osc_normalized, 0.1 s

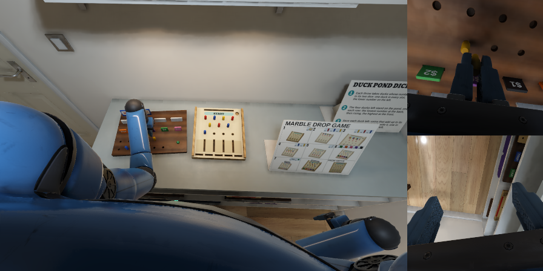R 235 -438 127, 0 0 -100, 82 58 0, 94. L 447 446 89, 0 1 -100, -35 94 1, 12. Base. Camera 93 21 876, 48 15 -87, 30 -95 0

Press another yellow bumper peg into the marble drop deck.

[0.000, 0.000, 0.000, 0.000, 0.000, 0.000, -1.00, 0.053, -0.131, 0.014, -0.003, -0.004, -0.005, 0.99, 0.000, 0.000, 0.000]
